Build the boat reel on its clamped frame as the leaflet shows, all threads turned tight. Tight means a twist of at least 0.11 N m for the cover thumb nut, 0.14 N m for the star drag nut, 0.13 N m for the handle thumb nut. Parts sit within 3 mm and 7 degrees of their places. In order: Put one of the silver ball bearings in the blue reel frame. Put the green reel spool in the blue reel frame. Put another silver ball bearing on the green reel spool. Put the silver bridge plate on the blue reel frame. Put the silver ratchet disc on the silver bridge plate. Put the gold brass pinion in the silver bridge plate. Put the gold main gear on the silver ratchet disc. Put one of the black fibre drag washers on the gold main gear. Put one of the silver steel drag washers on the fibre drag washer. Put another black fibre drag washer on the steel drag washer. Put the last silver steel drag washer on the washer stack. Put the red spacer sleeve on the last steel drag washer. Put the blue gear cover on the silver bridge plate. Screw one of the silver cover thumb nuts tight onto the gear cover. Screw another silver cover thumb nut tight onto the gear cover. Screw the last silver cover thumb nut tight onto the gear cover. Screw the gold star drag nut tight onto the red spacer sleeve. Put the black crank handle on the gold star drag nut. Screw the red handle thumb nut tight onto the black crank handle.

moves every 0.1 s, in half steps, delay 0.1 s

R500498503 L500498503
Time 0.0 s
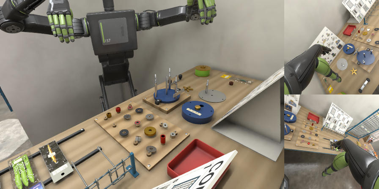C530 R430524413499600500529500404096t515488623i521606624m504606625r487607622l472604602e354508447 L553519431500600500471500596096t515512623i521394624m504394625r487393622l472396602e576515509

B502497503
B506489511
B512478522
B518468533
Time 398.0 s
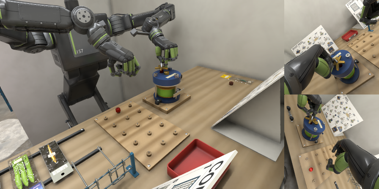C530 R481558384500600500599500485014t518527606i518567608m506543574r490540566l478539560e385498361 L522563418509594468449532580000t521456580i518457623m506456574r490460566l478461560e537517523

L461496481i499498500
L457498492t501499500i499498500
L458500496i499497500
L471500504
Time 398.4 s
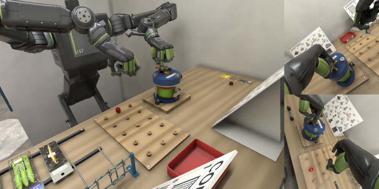C530 R480558384500600500599500485014t518527606i518567608m506543574r490540566l478539560e385498361 L516563414509594467449533580000t521456580i517454624m506456574r490460566l478461560e538516516

L484498509
L493498507i499497501
L496498505
Li499497501
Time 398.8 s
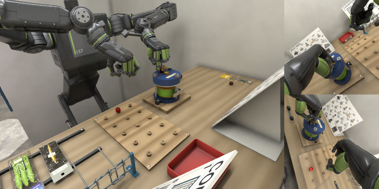C530 R480558383500600500599500485014t518527606i518567608m506543574r490540566l478539560e385498361 L513563415509594468449533580000t521456580i517452624m506456574r490460566l478461560e538516514

Li499499500
hold
L495498506i500501500
L491498511i500501500
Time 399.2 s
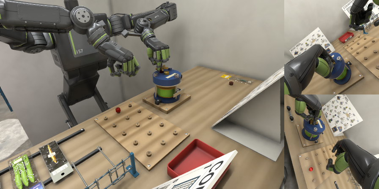C530 R480558383500600500599500485014t518527606i518567608m506543574r490540566l478539560e385498361 L513563415510594468449533580000t521456580i517451625m506456574r490460566l478461560e538516514

L491496514e499494508
L491498514i500502499
Li501504499
Li501504499
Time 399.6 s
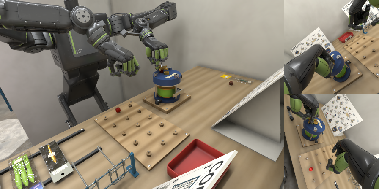C530 R480558383500600500599500485014t518527606i518567608m506543574r490540566l478539560e385498361 L512563418510594467449533580000t521456580i517451625m506456574r490460566l478461560e538515516

L498498501
hold
hold
L497498507
L497498512
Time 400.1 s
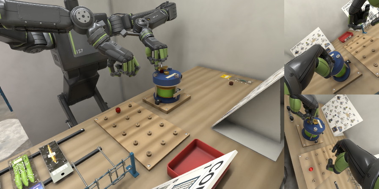C530 R480558383500600500599500485014t518527606i518567608m506543574r490540566l478539560e385498361 L512563418509594468449533580000t521456580i518452625m506456574r490460566l478461560e538515516

Li500502499
hold
Li500503499
Li500504499
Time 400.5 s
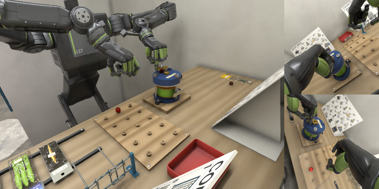C530 R480558383500600500599500485014t518527606i518567608m506543574r490540566l478539560e385498361 L511563419510594468449533580000t521456580i517451625m506456574r490460566l478461560e538515517

hold
L499496506
L500498510
hold
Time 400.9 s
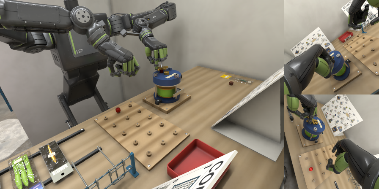C530 R480558383500600500599500485014t518527606i518567608m506543574r490540566l478539560e385498361 L511563419509594468449533580000t521456580i517451625m506456574r490460566l478461560e538515518

L499498506i500505498
hold
hold
L500498507
L501498509i500504499
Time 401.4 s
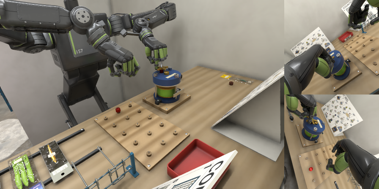C530 R480558383500600500599500485014t518527606i518567608m506543574r490540566l478539560e385498361 L511563420509594468449533580000t521456580i517451625m506456574r490460566l478461560e538516518

L501498509
hold
Li501507497
Li501508497
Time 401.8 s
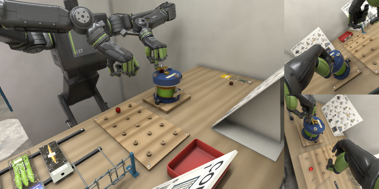C530 R480558383500600500599500485014t518527606i518567608m506543574r490540566l478539560e385498361 L511563420509594467450533580000t521456580i517449626m506456574r490460566l478461560e537516519

hold
L501498502i502510497
L499494498i502510496
L499478498i501508497
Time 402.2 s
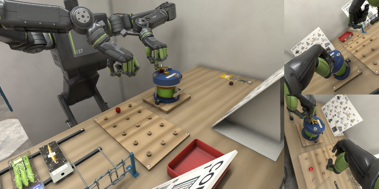C530 R480558383500600500599500485014t518527606i518567608m506543574r490540566l478539560e385498361 L512563420510594468449533580000t521456580i518453624m506456574r490460566l478461560e538516519

L500460500i500506497
L501452502i500505498
L498456501i500499501
L497472500i499496502
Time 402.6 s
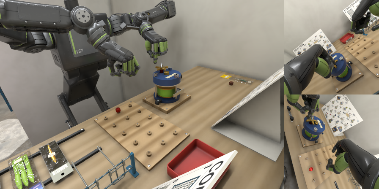C530 R480558384500600500599500485014t518527606i518567608m506543574r490540566l478539560e385498361 L512555420510594467449533580000t521456580i518459622m506456574r490460566l478461560e537513519

Li499496502
hold
Li500498501
hold
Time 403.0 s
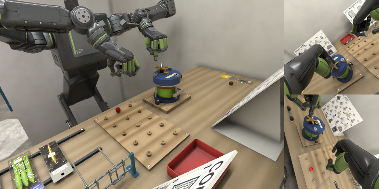C530 R480558383500600500599500485014t518527606i518567608m506543574r490540566l478539560e385498361 L512553420510594468449533580000t521456580i518455624m506456574r490460566l478461560e537511519

Lt500499506i499491503m500500503
Lt498506526i499474505m499498519
Lt496529542i501461504m499478541
Lt495553535i503453498m500453546
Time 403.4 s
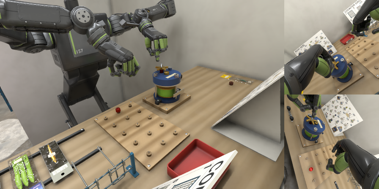C530 R480558384500600500599500485014t518527606i518567608m506543574r490540566l478539560e385498361 L512553420509594468449533580000t520458598i516436628m505456587r490460566l478461560e537511519

Li506468496m501442529l501500500
Lt498530500i504481496m501465509
Li504493498m501480500
hold
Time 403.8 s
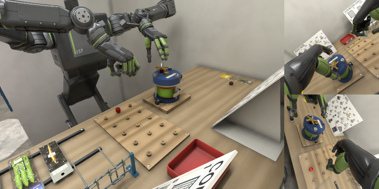C530 R480558384500600500599500485014t518527606i518567608m506543574r490540566l478539560e385498361 L512553420509594468449533580096t515509624i522396625m506401626r490460566l479461560e537511519

hold
R498498511500508500500 L510498517504516499500t500484501i500512501m500510499
R496498522500514500500 L523500535509532499500t500482502e484516583
R496498532498518501500 L531500549510542500500t500484501i500512500m500511500e475518598
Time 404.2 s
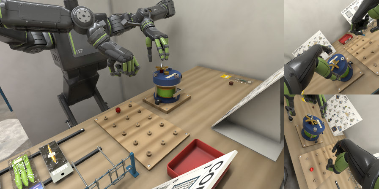C530 R480558385500600500598500481014t518527606i518567608m506543574r490540566l478539560e386498362 L513554422507595469456531584087t515503624i524403626m506401625r490460566l479461560e536512523

R497498534500522500500 L533500553511546502500t500487500i500510499m500512500
R497498534500522500500 L534502550510548500500t500487500i500511500m500512500
R496500532500522500500 L530514545512550499500t500486500i500512500m500512500
R496500532500524500500 L526524543512550499500t500489500i500512500m500512500
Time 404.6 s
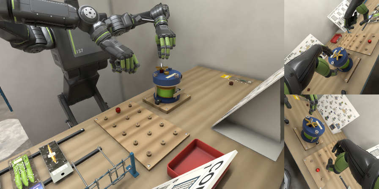C530 R480558392500600500594500466014t518527606i518567608m506543574r490540566l478539560e390494364 L520554433497597475487524596054t515485624i523417625m506415625r490460566l479461560e531518541

R494498536500526500500e538472525 L524532540512554496500t500497500i500512500m500512500
R496498542500528500500e542468531 L520542538511562492500t500498500i500505500m500505500
R496498545500530500500 L516552535510568490500t500498500i500504500m500505500
R494498546500532500500 L515564531512572489500t500497499m500502499r500500499l500500499
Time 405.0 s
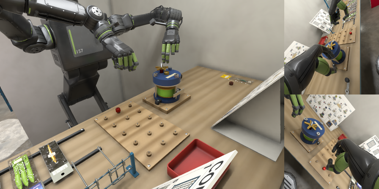C530 R480558400500600500585500447014t518527606i518567608m506543574r490540566l478539560e398488369 L526563442493599486529516594036t515478625i524428625m506427625r490460566l479461560e530521545

R495498541500528500500 L516570528512572489500t500499500m500501500r500501500l500500499
R496500532500522500500 L514574529512570489500t500498500i500501500m500501500r500500499e521494450
R495498521500514500500 L512568526509564489500t500501500r500500501l500500501
R495496511500506500500 L510550520507550490500t500499500
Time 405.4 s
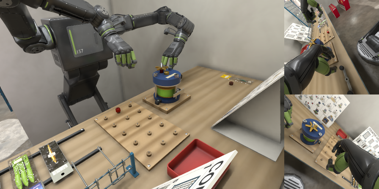C530 R480559409500600500573500432014t518527606i518567608m506543574r490540566l478539560e408484376 L530579448496600497573505568031t515476624i524430625m506429625r490460566l479461559e534522536

L505532514505532494500t500501500
L500514507503516498500
hold
L497498500
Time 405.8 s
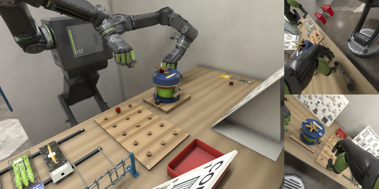C530 R479558409500600500572500431014t518527606i518567608m506543574r490540566l478539560e409483377 L531585451499600500586501551031t515476624i524431625m506430625r490460567l478461560e536522530

hold
R497500500
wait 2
L498512497500500497500
L498528494
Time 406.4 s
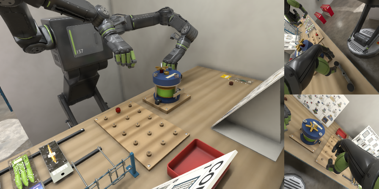C530 R479558409500600500572500431014t518527606i518567608m506543574r490540566l478539560e409483377 L531585451499600500586501551032t515477624i524431625m506430625r490460567l478461560e536522530

L498534494499500498500
L498530497
L497524500
L498516501
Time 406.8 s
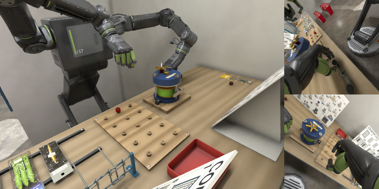C530 R479558409500600500572500431014t518527606i518567608m506543574r490540566l478539560e409483377 L531592450501600500586500551032t515477624i524431625m506430625r490460567l478461560e536524528

L498508501
hold
hold
L497496500
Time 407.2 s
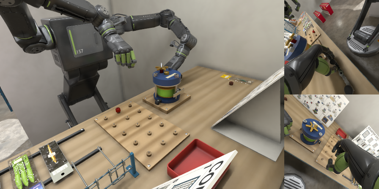C530 R479558409500600500572500431014t518527606i518567608m506543574r490540566l478539560e409483377 L531595450501600500586500552032t515477624i524431625m506430625r490460567l478461560e537525527

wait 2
Lt500488500i500512500m500512500
hold
Lt500494500i500503500m500505500
Lt501495498i499502499m500501499r500500499l501500499
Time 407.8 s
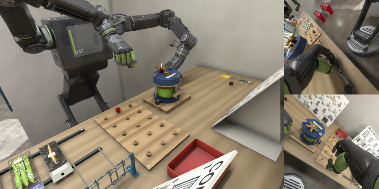C530 R479558409500600500572500431014t518527606i518567608m506543574r490540566l478539560e409483377 L531595450501600500586500552015t515469625i524439626m506439626r490460567l478461560e537525527

Lt501487495i499506497m500504497r500500497l501500497
Lt502481493i498511496m499508496
L497494500r500500497l501500497
L497488500t502482493i498511496m500509496r500500497l501500497
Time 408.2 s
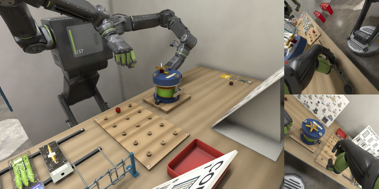C530 R479558409500600500572500431014t518527606i518567608m506543574r490540566l478539560e409483377 L531595450501600500586500552013t515467623i524439625m506439624r490460564l479461557e537525527

L497482500t502481493i499512496r500500497
L497478500r500500497l500500498
L498476501i498512496r500500497l500500498
L498476501l500500498
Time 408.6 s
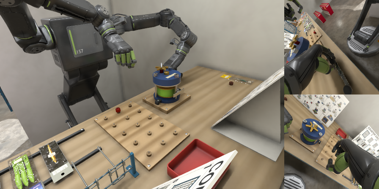C530 R479558409500600500572500431014t518527606i518567608m506543574r490540566l478539560e409483377 L531591449501600500586500551012t515467623i525439625m507439624r490460560l479461554e536524528

L497482500t503480493r500499497l500499498
hold
hold
Lr499499499l500499499
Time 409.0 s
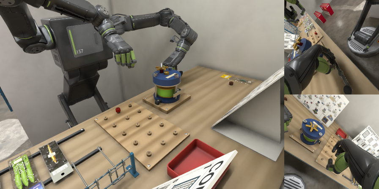C530 R479558409500600500572500431014t518527606i518567608m506543574r490540566l478539560e409483377 L531589449501600500586500552012t515467624i524439625m507439624r490459557l479460552e536524529

hold
L495484496
L489464488501498502500r500498499l500499499e502482489
L484438477
L479414468501498502500
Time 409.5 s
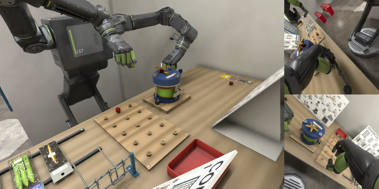C530 R479558409500600500572500431014t518527606i518567608m506543574r490540566l478539560e409483377 L530584448500600500585500552012t515467624i524439625m507439624r490458556l478459551e536522528

L476404463504498502500
L475398462504496502500
L474400457502496503500e501458460
L469404451502496503500e499454454
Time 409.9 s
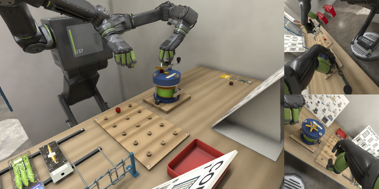C530 R479558409500600500572500431014t518527606i518567608m506543574r490540566l478539560e409483377 L525563440498600502584500554012t515467624i524439625m507439624r490457556l478458550e537516523

L462420441502496503500e498458442
L455440429502498503500e497466428
L448464419502498503500e494470420
L445490414502498503500e492480417
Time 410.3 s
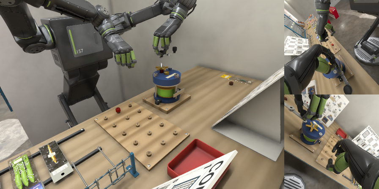C530 R479558409500600500572500431014t518527606i518567608m506543574r490540566l478539560e409483377 L517548426495600504583502555012t515467624i524439625m507439624r490457556l478458550e536507510

L452506424502498503500t503479493
L466514446
L478512469498498501500
hold
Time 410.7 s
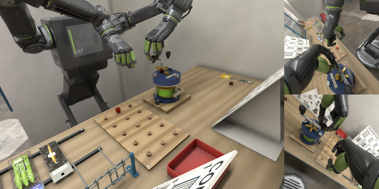C530 R479558409500600500572500431014t518527606i518567608m506543574r490540566l478539560e409483377 L509550412493600506583502556012t515466624i524439625m507439624r490457556l478458550e535504494

L496498501
hold
L497498500
hold
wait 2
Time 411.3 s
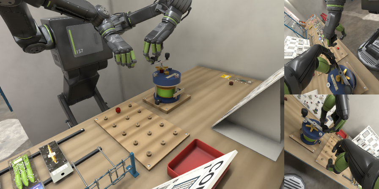C530 R479558409500600500572500431014t518527606i518567608m506543574r490540566l478539560e409483377 L508550411493600505582503557012t515466624i524439625m507439624r490457556l478458550e535505493

L499496498503498498500t504479492i498512496m499509497
L501494494505496494500
L501494492507498493500
L501496494506498495500
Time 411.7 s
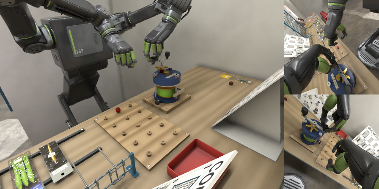C530 R479558409500600500572500431014t518527606i518567608m506543574r490540566l478539560e409483377 L509550410495600508581499558012t516466624i525439625m506440625r490457556l478458550e534504492

L500498497503498498500
hold
hold
L496496501
hold
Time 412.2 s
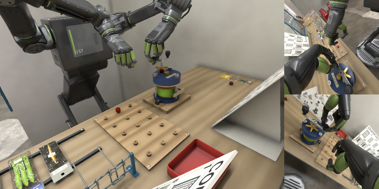C530 R479558409500600500572500431014t518527606i518567608m506543574r490540566l478539560e409483377 L509549410497599510581497559012t516466624i525439625m506440625r490457556l478458550e533503490

hold
hold
L496498501499500496500
L496500501499502491500
L496500501
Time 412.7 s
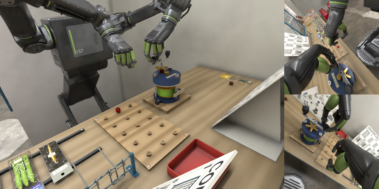C530 R479558409500600500572500431014t518527606i518567608m506543574r490540566l478539560e409483377 L509549410498600510581496559012t516466624i525439625m506440625r490457556l478458550e533502490

L496502501t503479492i497513495
L498512501
L498518501e500502497
L497512502
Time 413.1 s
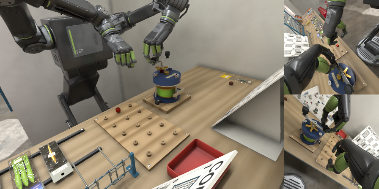C530 R479558409500600500572500431014t518527606i518567608m506543574r490540566l478539560e409483377 L509551410501600509581494558012t516466624i524439625m506440625r490457556l478458550e533503490

L496504501
hold
hold
hold
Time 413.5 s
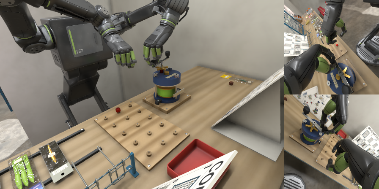C530 R479558409500600500572500431014t518527606i518567608m506543574r490540566l478539560e409483377 L509553410501600509581494558012t515466624i524439625m506439625r490457556l478458550e533502490

L498486501
L498474501
L497478500
hold
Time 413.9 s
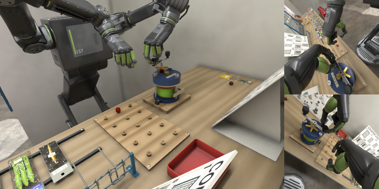C530 R479558409500600500572500431014t518527606i518567608m506543574r490540566l478539560e409483377 L509550410501600509581494558012t516466624i524439625m506439625r490457556l478458550e533502490

hold
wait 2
L500496503496500501500
L501494504492500503500
L500502503494500505500
